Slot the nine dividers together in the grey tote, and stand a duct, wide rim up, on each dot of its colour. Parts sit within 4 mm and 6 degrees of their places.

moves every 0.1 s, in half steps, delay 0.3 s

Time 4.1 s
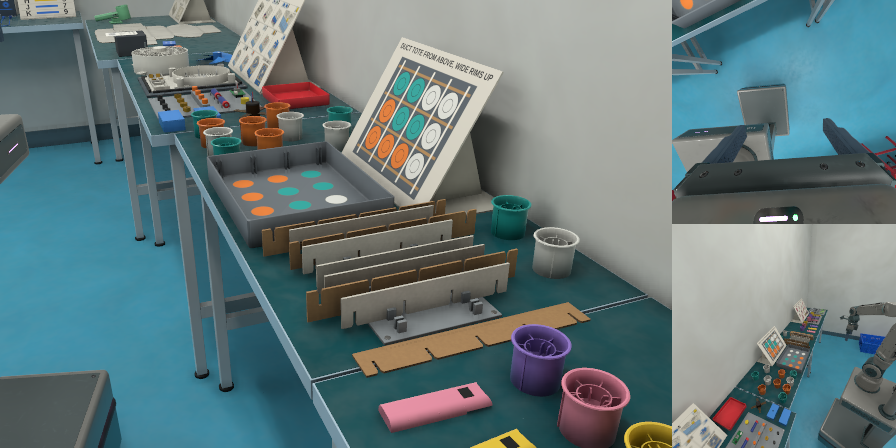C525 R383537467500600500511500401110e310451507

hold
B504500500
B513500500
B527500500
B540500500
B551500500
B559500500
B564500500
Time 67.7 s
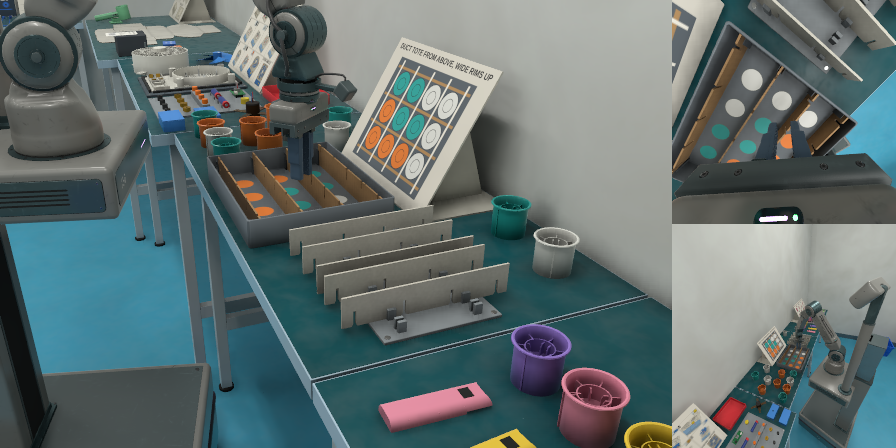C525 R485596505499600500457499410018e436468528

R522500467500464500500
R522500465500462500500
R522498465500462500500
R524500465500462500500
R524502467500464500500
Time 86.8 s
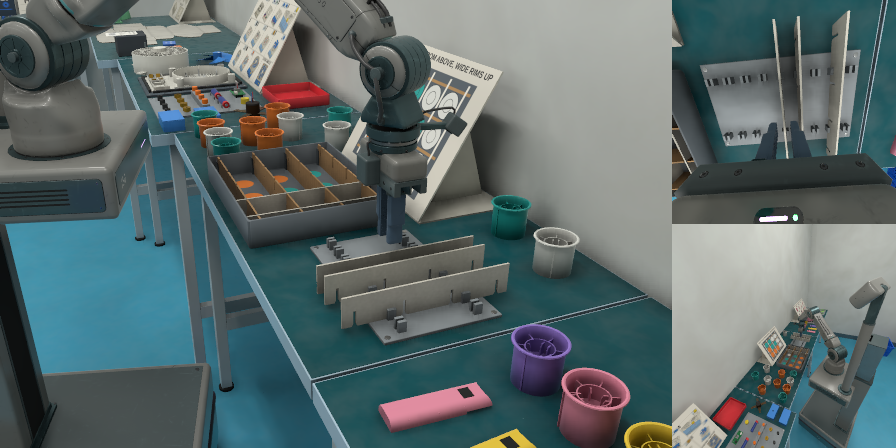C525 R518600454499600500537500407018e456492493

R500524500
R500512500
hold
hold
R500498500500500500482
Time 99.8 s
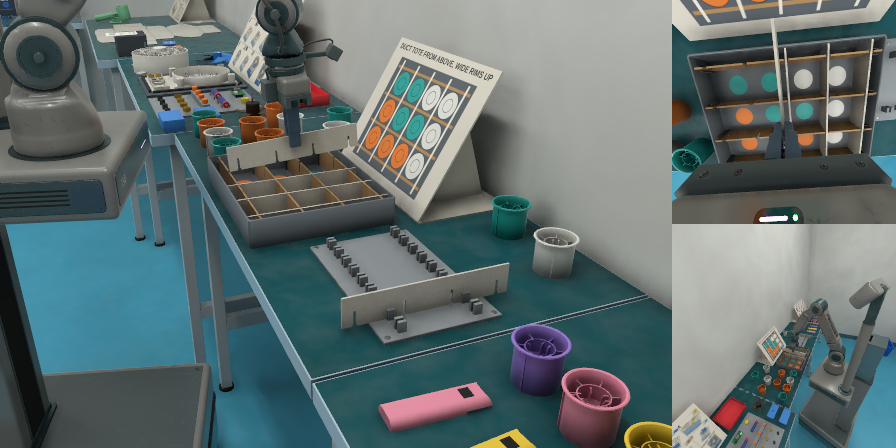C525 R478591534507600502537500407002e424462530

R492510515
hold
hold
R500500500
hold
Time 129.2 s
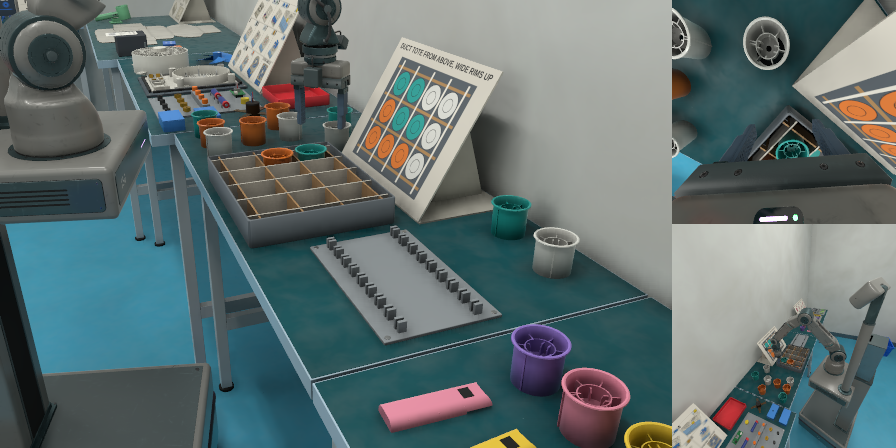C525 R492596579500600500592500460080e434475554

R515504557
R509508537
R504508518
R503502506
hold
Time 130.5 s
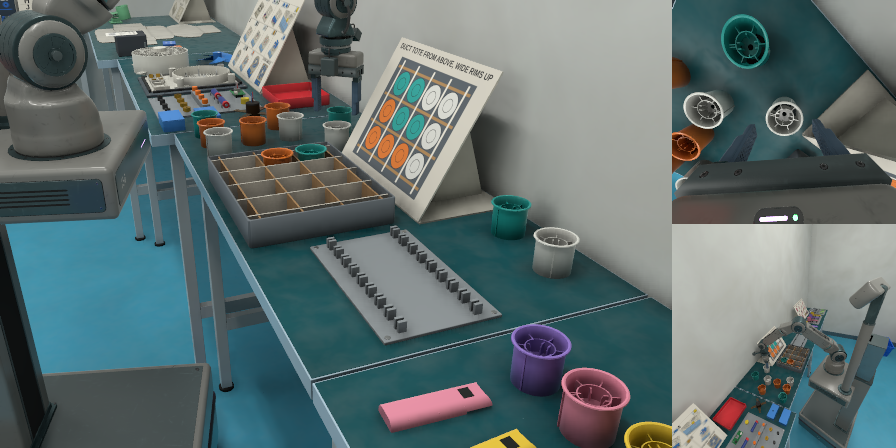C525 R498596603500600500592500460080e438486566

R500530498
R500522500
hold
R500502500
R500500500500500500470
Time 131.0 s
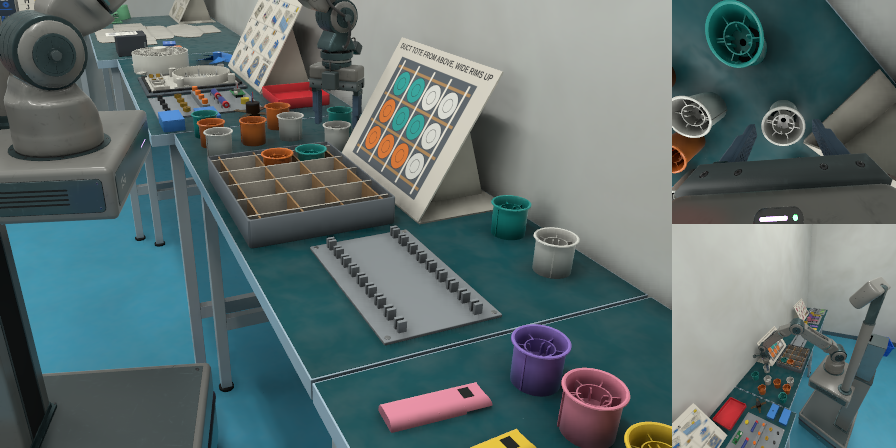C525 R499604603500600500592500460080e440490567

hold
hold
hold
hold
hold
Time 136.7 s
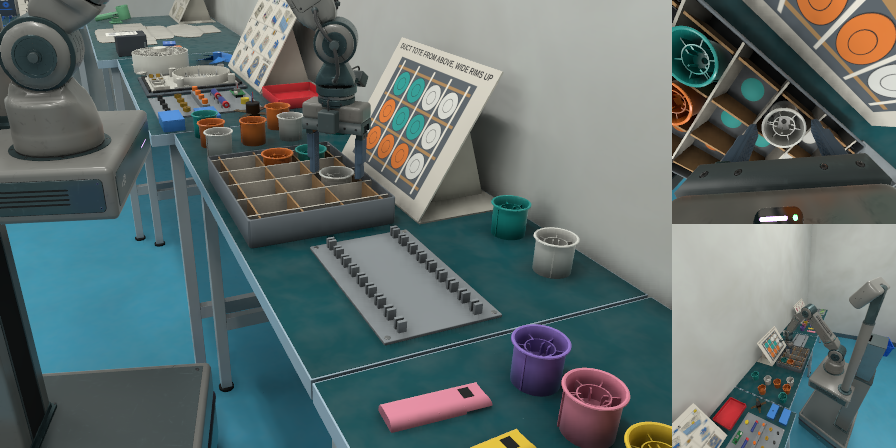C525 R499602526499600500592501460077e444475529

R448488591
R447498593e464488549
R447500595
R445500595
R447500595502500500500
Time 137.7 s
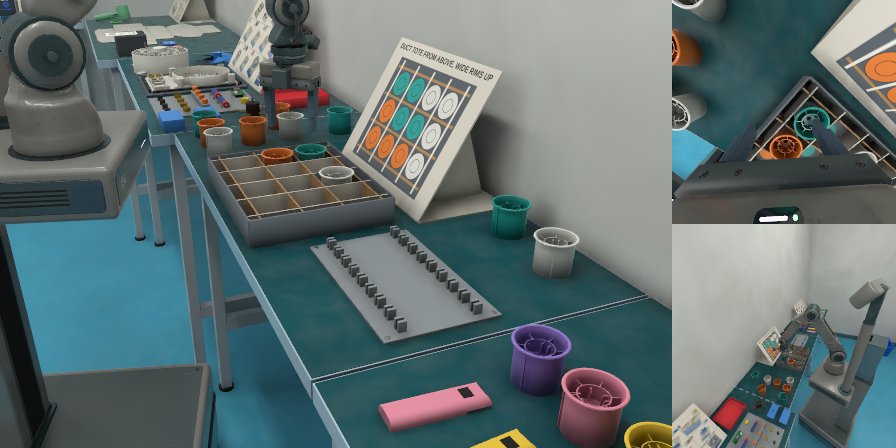C525 R475594569500600500592500460080e425466547

R445500593
R447500593e468510548
R449502593
R454504584
R460506569
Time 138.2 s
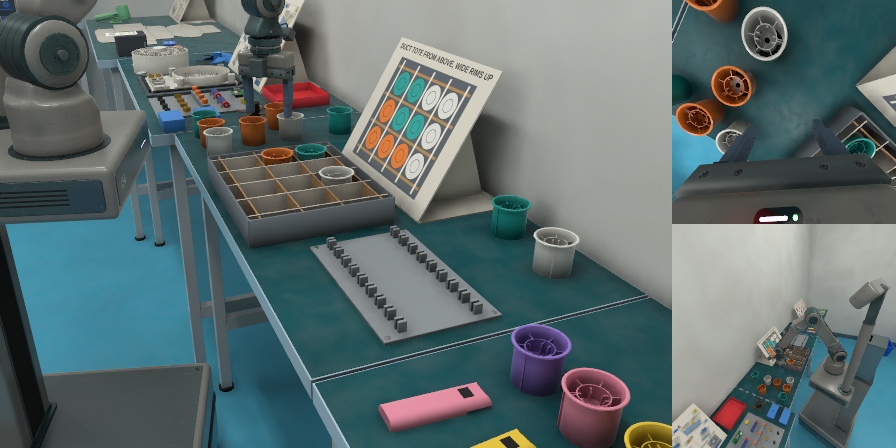C525 R461594594500600500592500460080e417467558

R471508548
R482510530
R492508515
hold
hold
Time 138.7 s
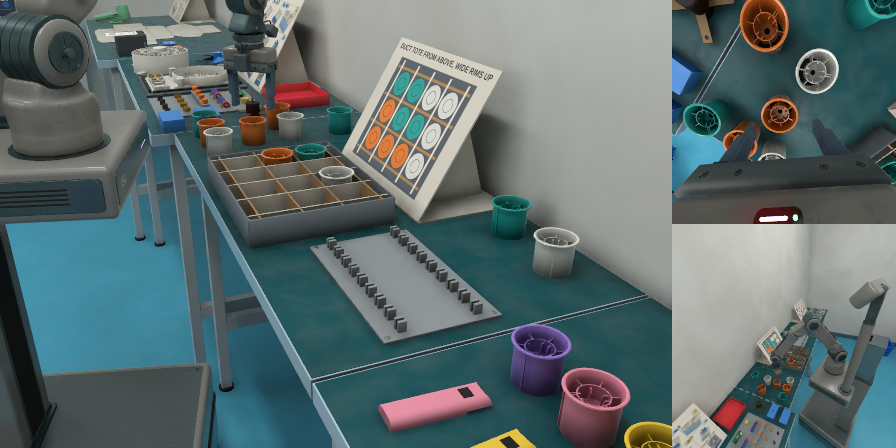C525 R451596612500600500592500460080e411471569

hold
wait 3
R500512500
R500524500
R502534500
R502536498
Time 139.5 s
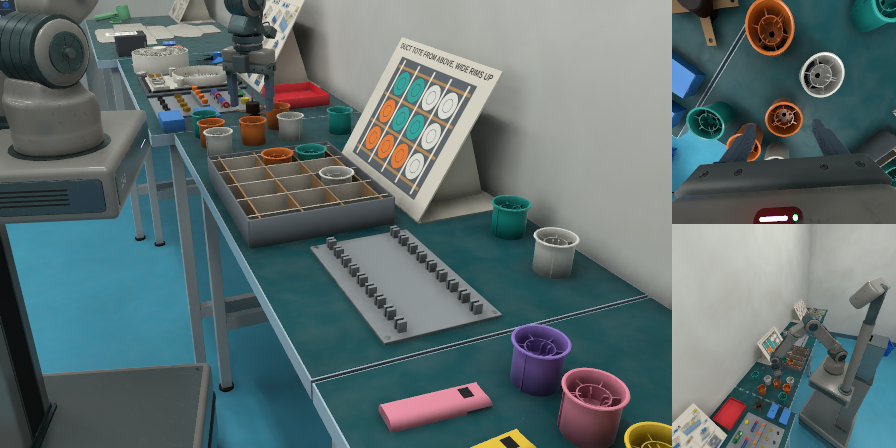C525 R451596613500600500592500460080e411472570

R500530498
R498520500
hold
R500502500
hold
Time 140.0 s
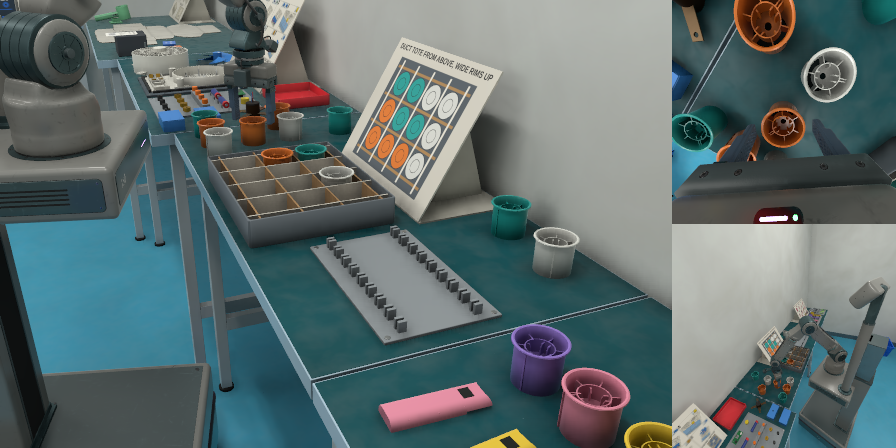C525 R451604613500600500592500460080e414475573

R500500500500502500470
hold
R500500500500500500500
hold
hold
hold
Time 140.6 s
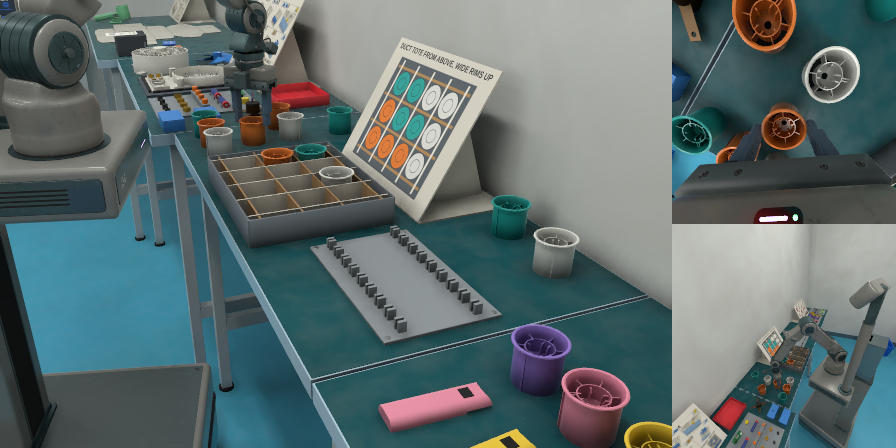C525 R450605613500600500591500460063e415476574

R500482500
R500462498
R501436494
R500420484
R503424455
R503440423
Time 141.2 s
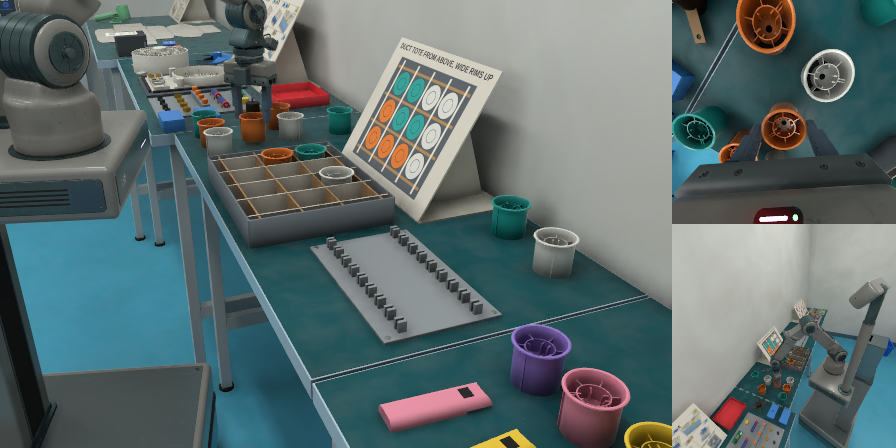C525 R451602613500600500592500460063e413474572

R506466403
R505486395
R505498391e492476449
R505502389
R505502391
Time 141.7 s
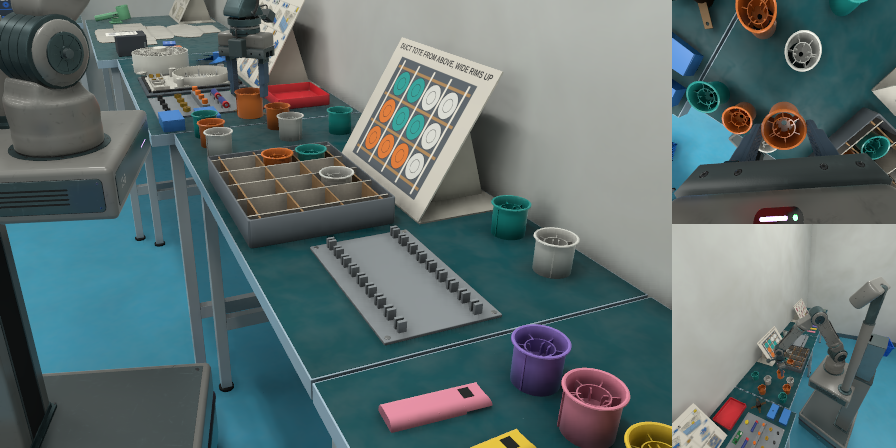C525 R451585599500600501592500460063e408463557

R507502390
R507502390
R505504393
R504506403498500500500
R504510419
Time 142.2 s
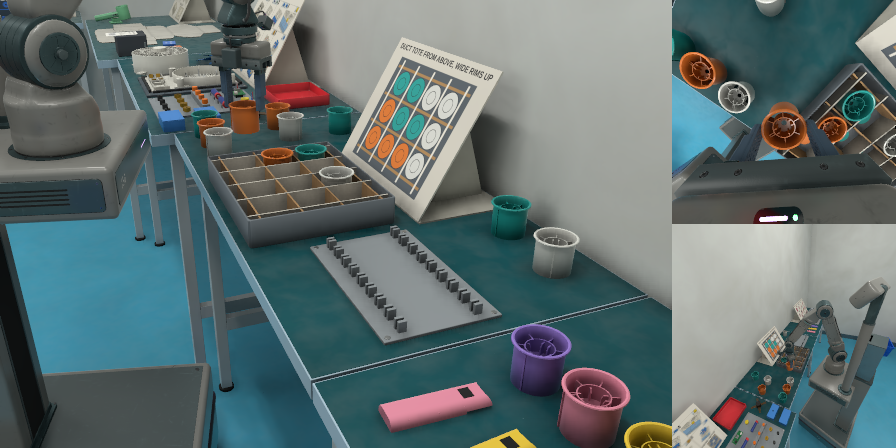C525 R452586571500600501592500460063e406457543

R503514443
R502516466
R502510484
hold
R500500500
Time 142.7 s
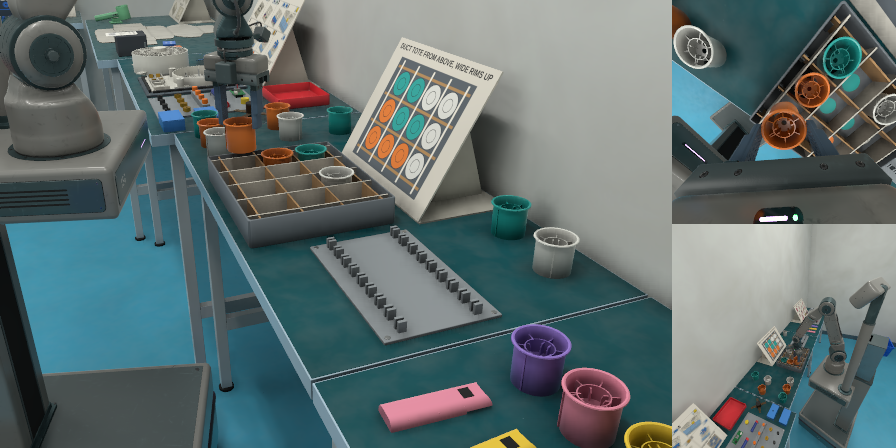C525 R453588548500600500592501460063e407455534

hold
hold
hold
hold
R500506500
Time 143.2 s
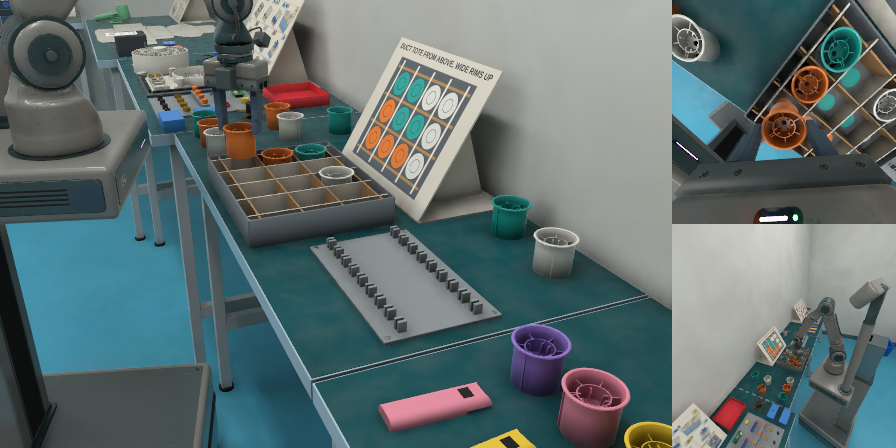C525 R453589546500600500592500460063e409456534

R500514500
R500524500
R500532500
R500542500
R500546498
R500542500
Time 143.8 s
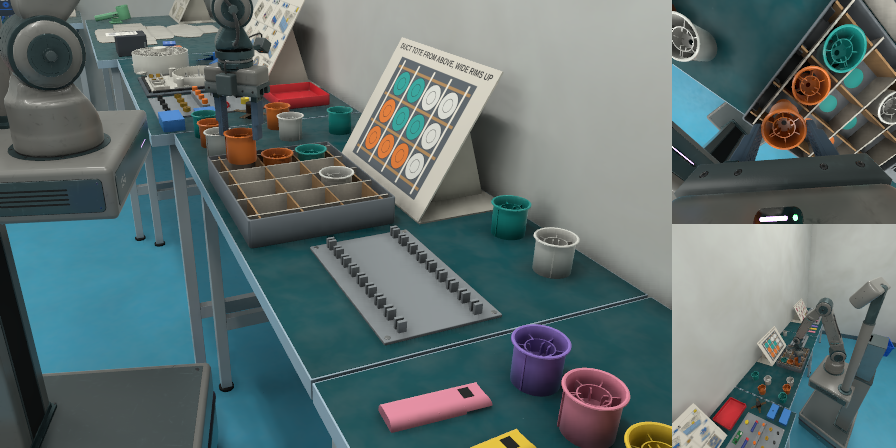C525 R453593546500600500592500460063e411457535

R500534500
R498524500
R500516500
R500508500
hold
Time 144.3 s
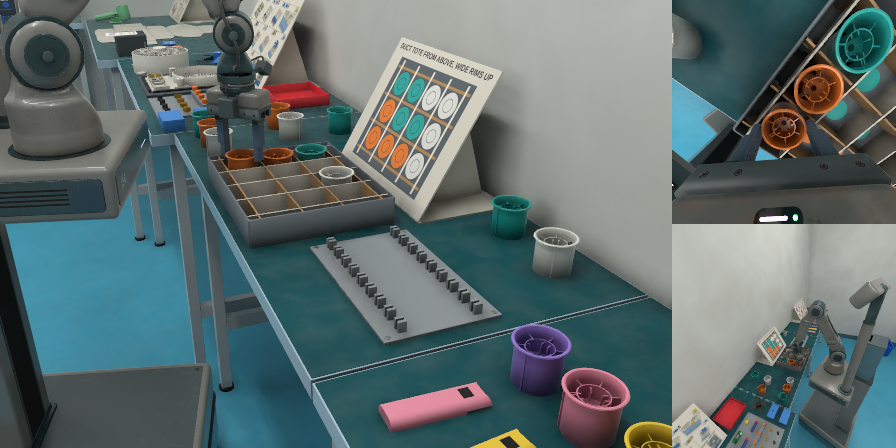C525 R453603546500600500592500460063e421462539

hold
R500502500500500500514
hold
hold
hold
hold
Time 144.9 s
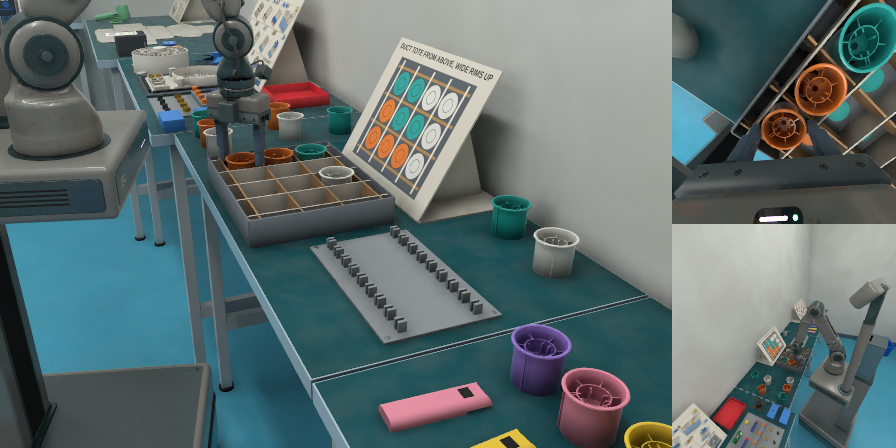C525 R453604546500600500592500460077e423463540

hold
R500480500
R498460504500500500503
R487450528
R477456557e435480516
R467470580e445488529
R460486589
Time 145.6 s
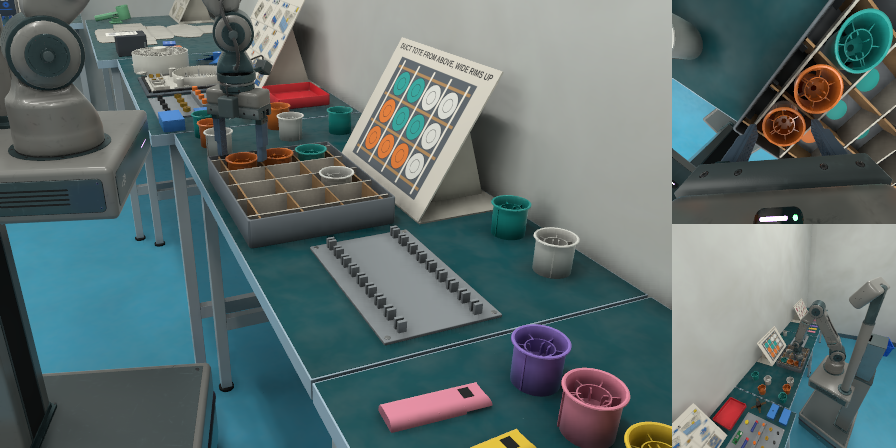C525 R453601546500600500592500460080e420461539

R459496592
R459500594
R461502593502500500500
R461502591
R465504581
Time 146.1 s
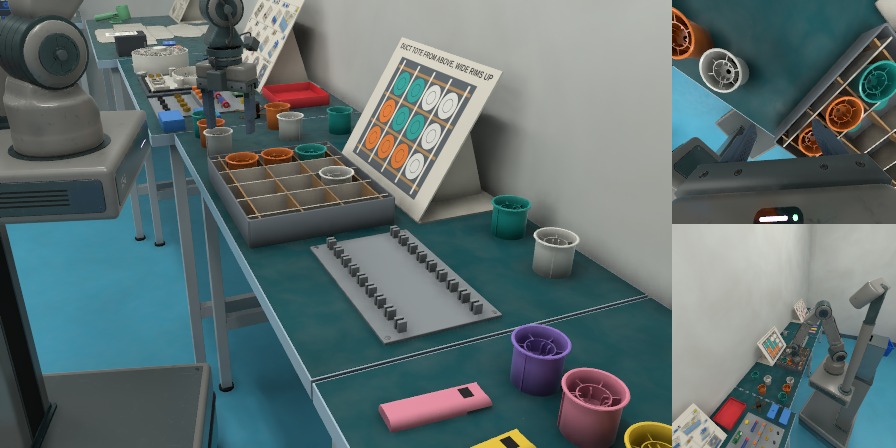C525 R445594566500600500592500460080e407458546

R472506566
R479510545
R487510530
R494506515
R498502504
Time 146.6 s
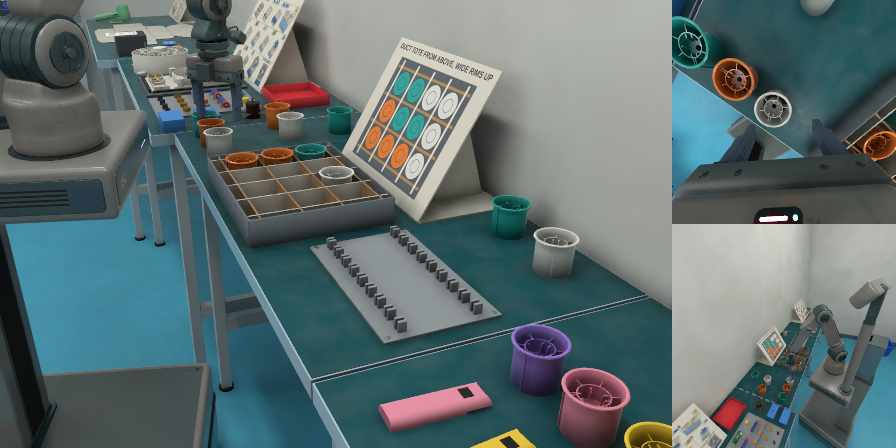C525 R436595587500600500592500460080e403461556

hold
hold
hold
hold
hold
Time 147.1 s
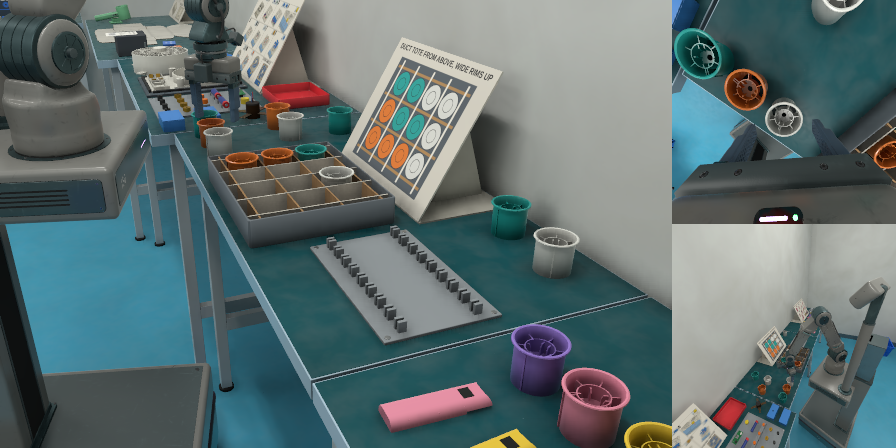C525 R434596591500600500592500460080e403462559

R500512500
R500524500
R500534500
R500536500500498500500
R500530500
R500520500
R500510498
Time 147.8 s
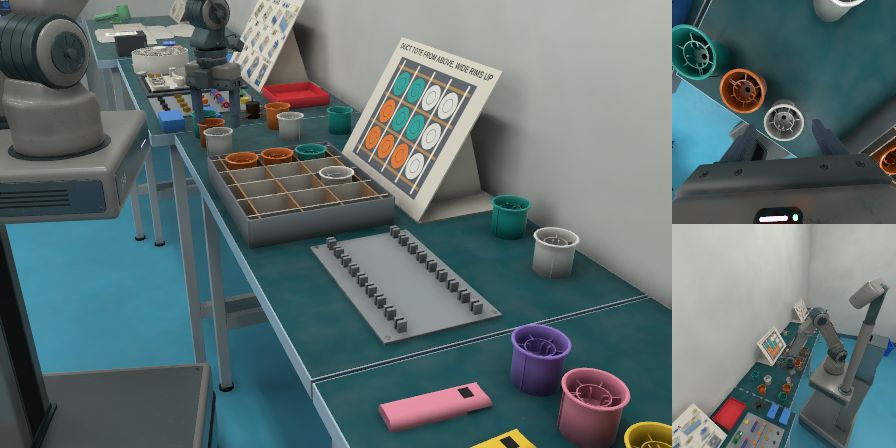C525 R434601591500600500592500460080e405464561

hold
R500500500
R500498502500500500471
hold
R500500500
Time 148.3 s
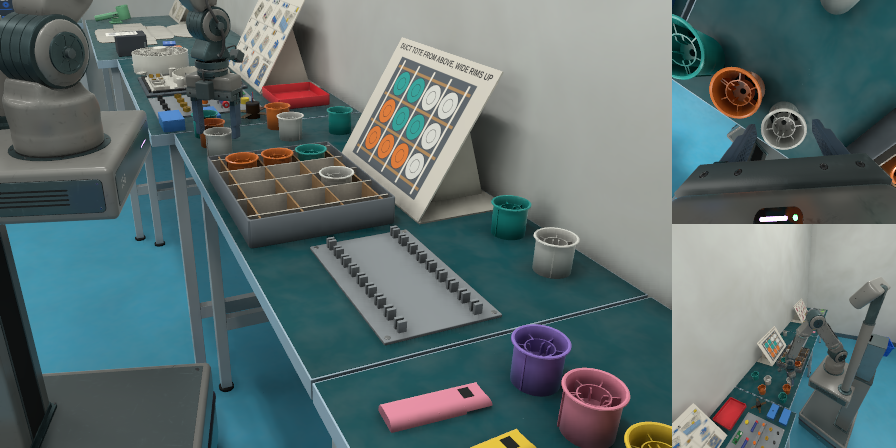C525 R434605591500600500592500461080e408467564

hold
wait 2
R500484498
R500464498e475480479
R502436496e463468460
R507418487e461460440
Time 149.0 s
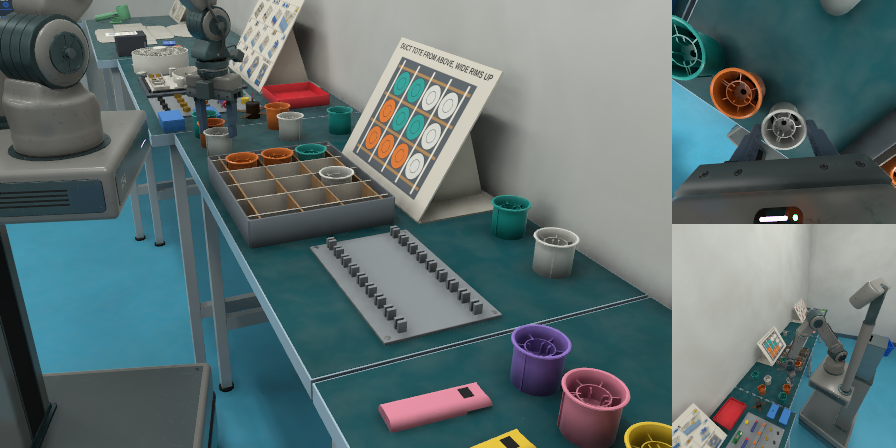C525 R434605591500600500592500461062e408467564

R517422460e471460427
R530440428e483468425
R537466409
R540486400
R542498398
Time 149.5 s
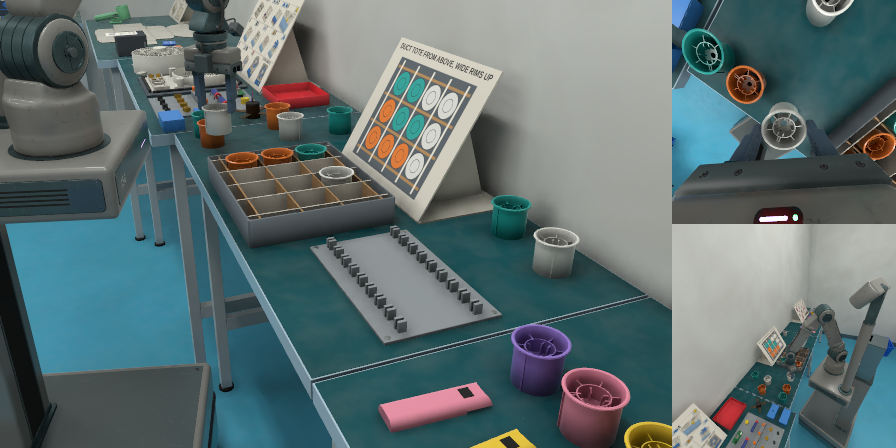C525 R436589588500600501592500461062e400459552

R544502398
R544502398
R542502396
R542500398
R542500398498502500500
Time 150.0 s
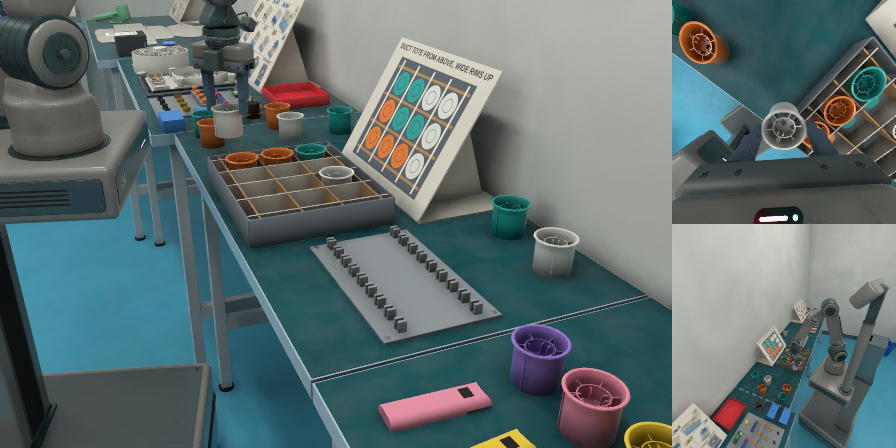C525 R446585563500600501592501461062e401455538

R542502398
R544502398
R544502398
R542502398e534510484
R542502398
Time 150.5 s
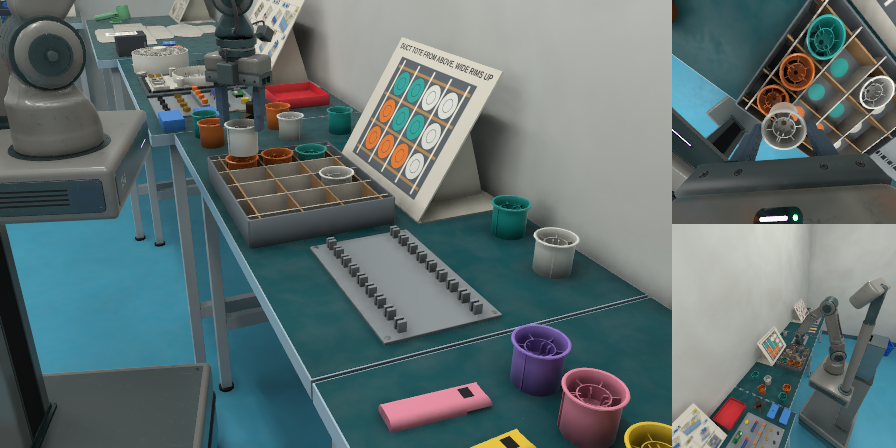C525 R457585536499600501592501460062e407455531

R540502400
R535506409
R531510424
R522514447
R514516468
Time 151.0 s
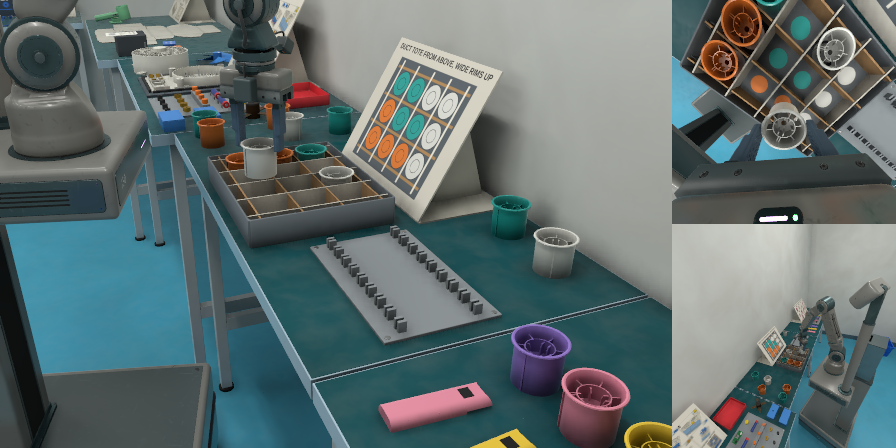C525 R468586510499600501592501460062e416457525

R506510485
hold
hold
hold
hold
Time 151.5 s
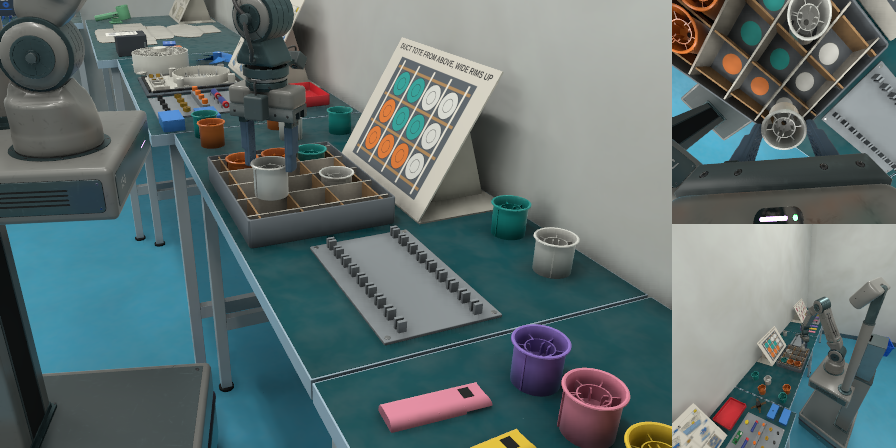C525 R473589497499600500592501460062e424461521

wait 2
R500506502
R500514502
R500524502
R500534500
R500542500
R500546500
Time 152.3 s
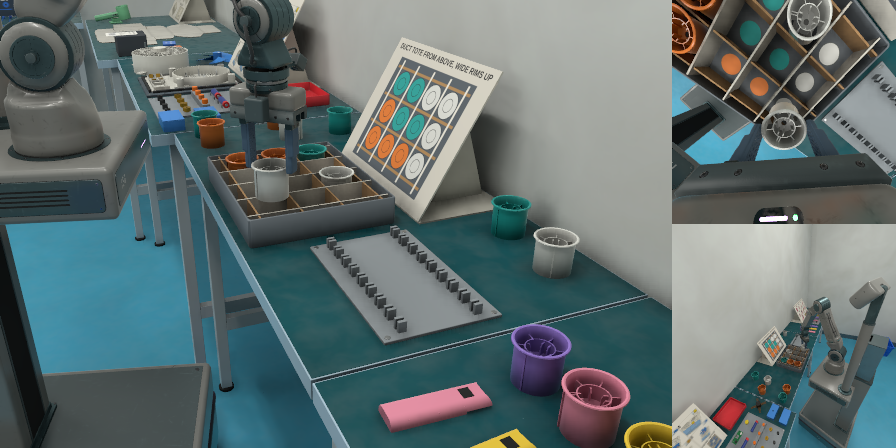C525 R473590497499600500592501460062e425461521

R500542500
R500534500
R500524500
R500516500
hold
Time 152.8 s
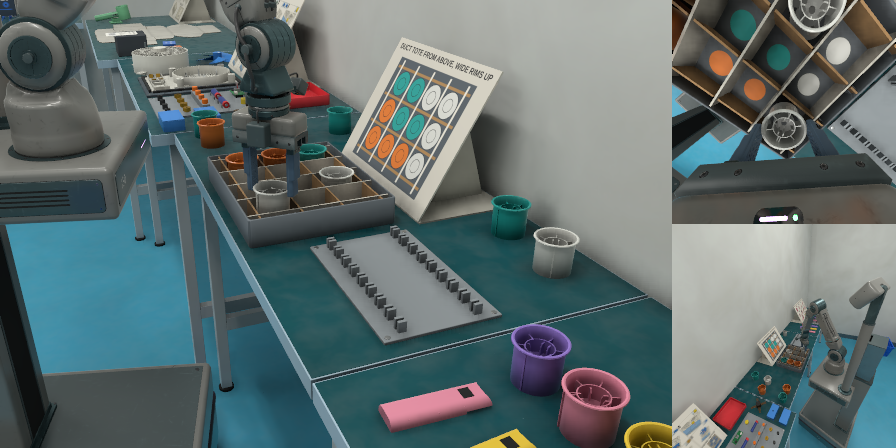C525 R473601498499600500592501460062e434466519

hold
R500502500
hold
R500502500500500500514
hold
hold
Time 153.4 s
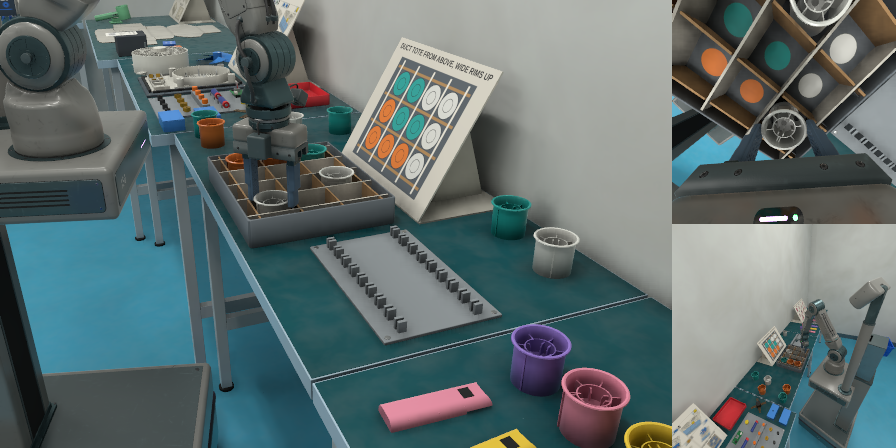C525 R473604498500600500592500460062e436468518

hold
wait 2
R500478500
R497458506500500500504
R484450534
R472456566e445468545
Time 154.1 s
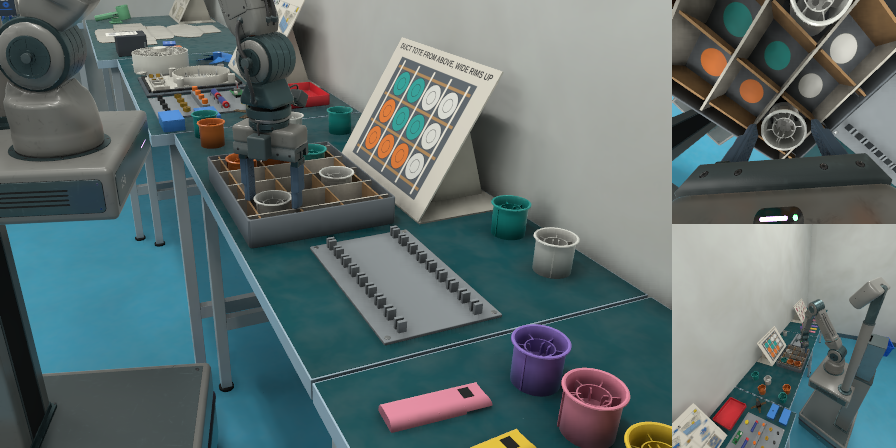C525 R473604497500600500592501460076e436468518

R466472587
R461488597
R459498598
R458500600
R458500600
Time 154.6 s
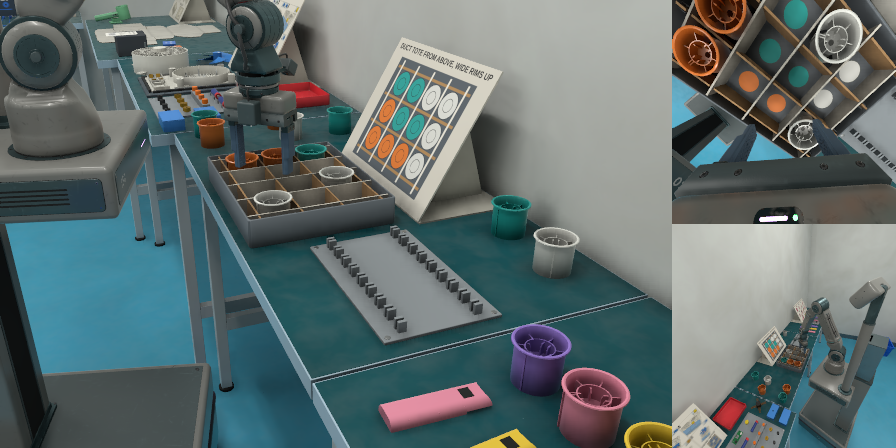C525 R467594512500600500592500460080e424461526

R460500600
R460500600
R458500600
R458500600
R458500600e467502542
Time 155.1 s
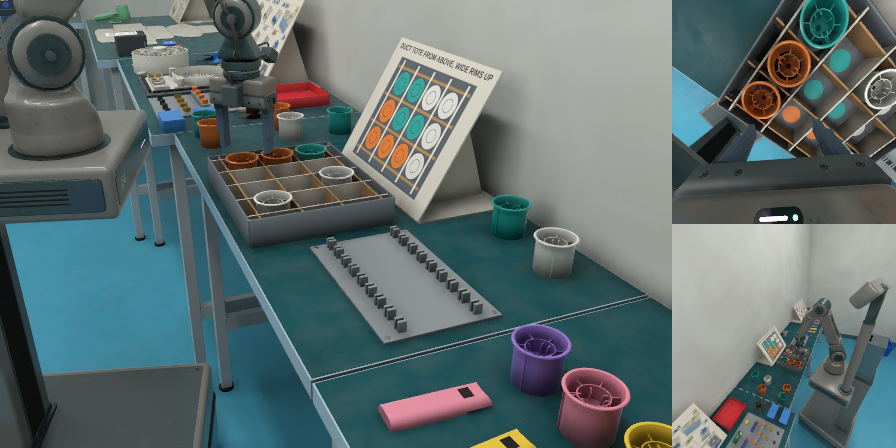C525 R457594537500600500592500460080e415458536

R460500600e467504544
R458500600e469506542
R458500600e471506540
R458498600e471508542
R458498600e471510542
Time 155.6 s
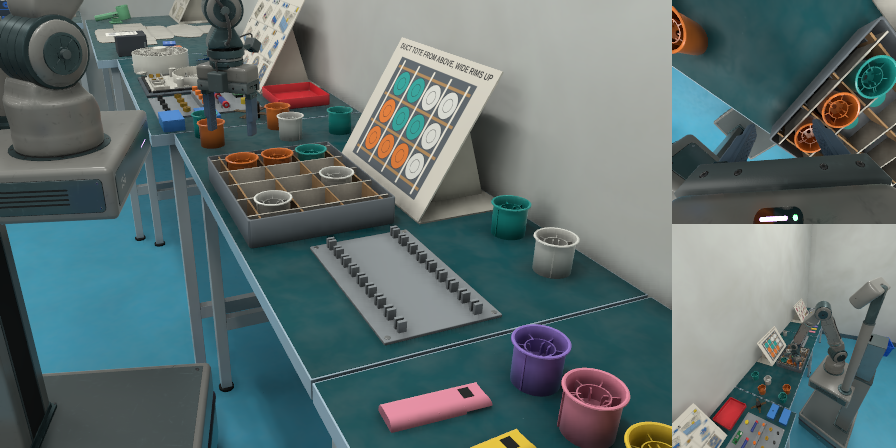C525 R446594563500600499592500460080e407458547

R458500600e471514542
R460500600502498500500e473516544
R461500597e473516544
R464502587e477518541
R468506570e482520534
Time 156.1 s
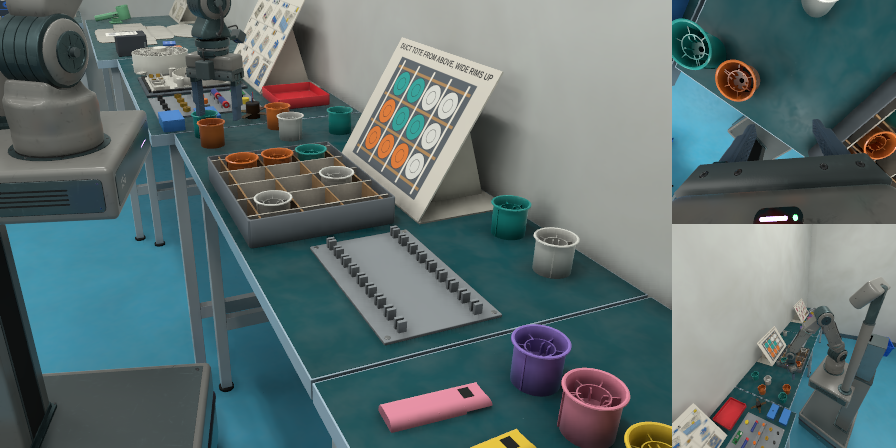C525 R435594589500600499592500460080e399461558

R478510551e489516527
R486512532e496514521
R494508517e499508512
Re500502504
hold
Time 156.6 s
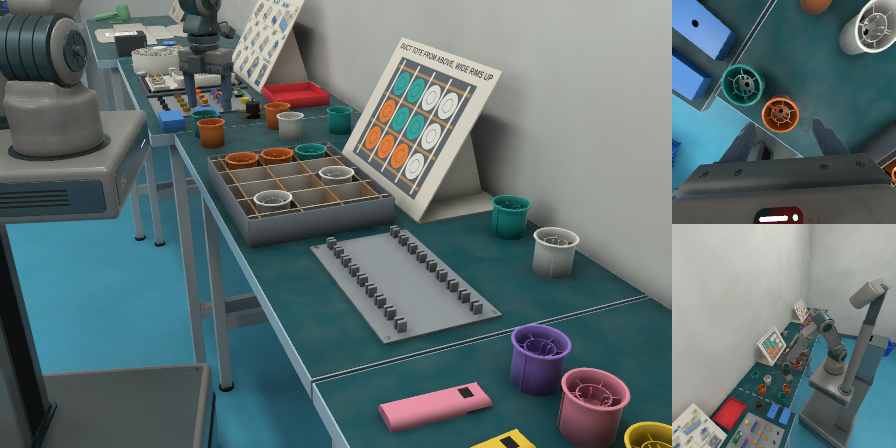C525 R428596608500600500592500460080e393466568

hold
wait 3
R500512498
R500524498
R502534498
R502536500
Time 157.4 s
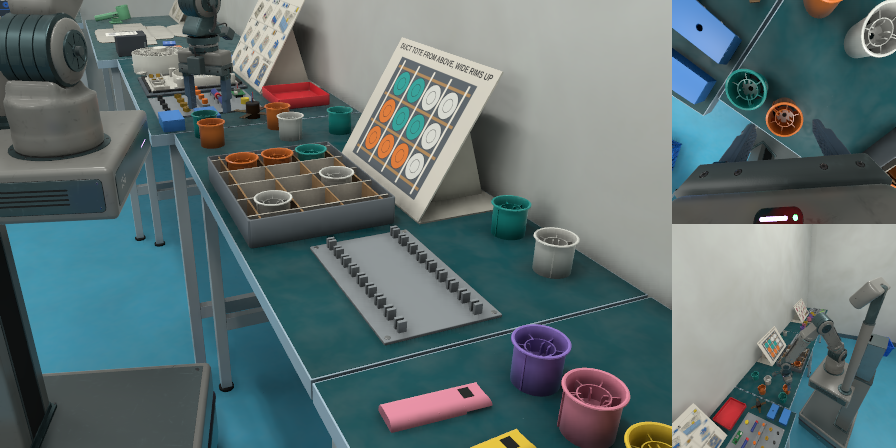C525 R427596609500600500592500461080e393467570

R500530500
R500520500
hold
R500502500
hold
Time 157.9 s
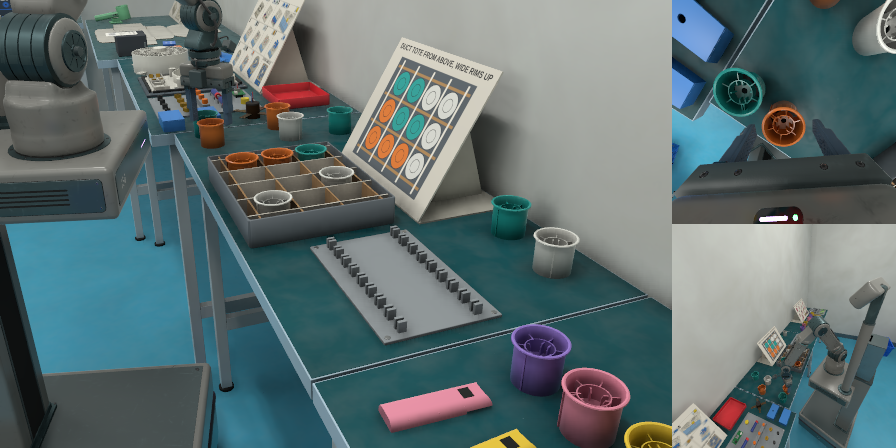C525 R427604609500600500592500460080e396470575

R500500500500500500470
hold
hold
hold
hold
hold
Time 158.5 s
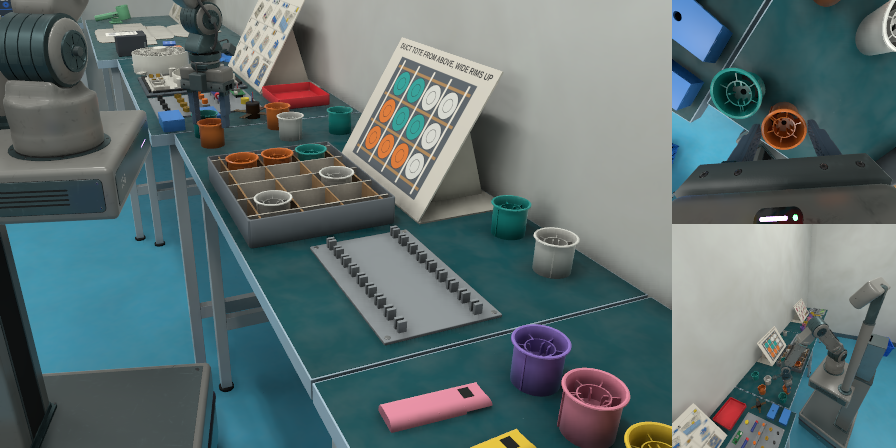C525 R427605609500600500592500461061e396471575

R500484500
R500466498
R500440496
R503422488
R516422464
R527438436
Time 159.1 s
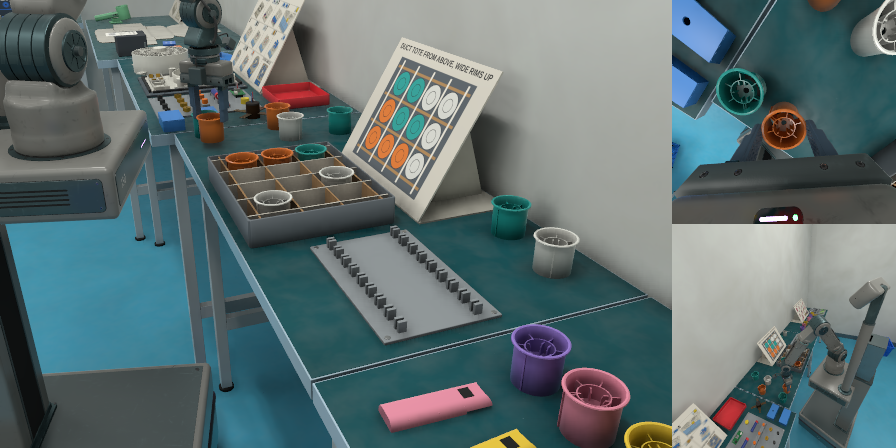C525 R427601609500600500592500461061e395469573

R536464415
R541484406e510478448
R541496402e513484456
R541500402e515486460
R542500400
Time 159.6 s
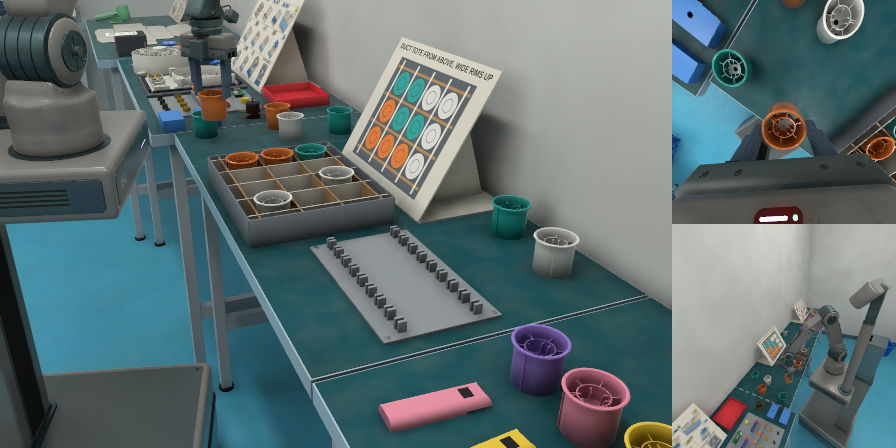C525 R433585595500600501592500461061e393459556

R542502400
R540502400
R541502402
R541500402
R543502402
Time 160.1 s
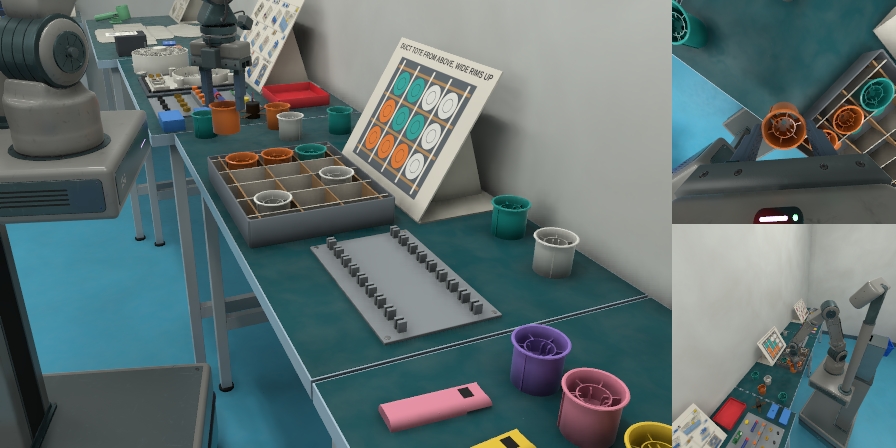C525 R444585569500600501592500461061e397456545

R543502402
R541504404
R534506415
R530510428e528508497
R520514449
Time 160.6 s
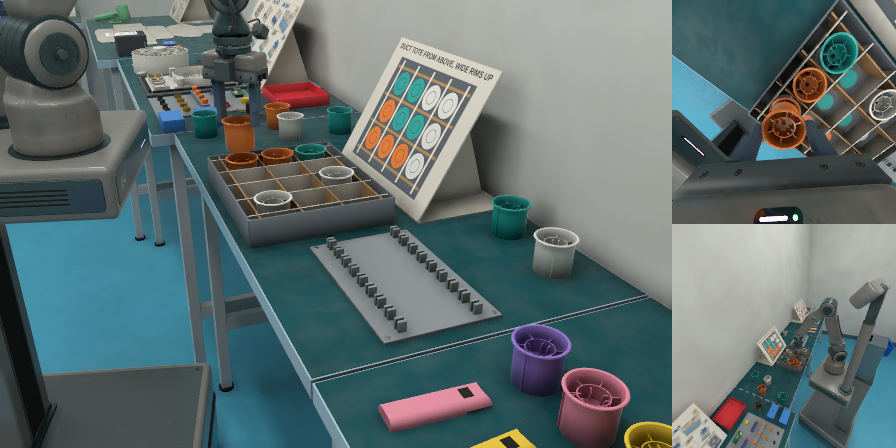C525 R454586544500600501592501461061e403455537

R513516470
R507510487
R502504496
hold
hold
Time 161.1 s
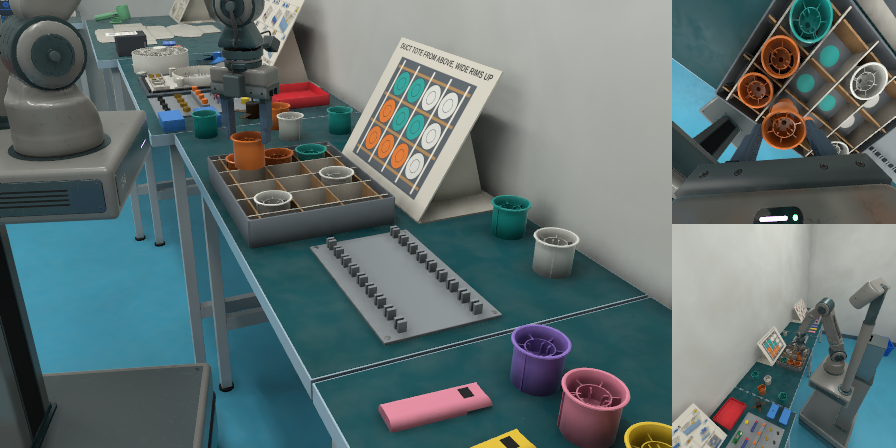C525 R459589530500600500592500461061e411457535

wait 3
R502506500500502500500
R502514500
R502524500
R500532500
R500540500
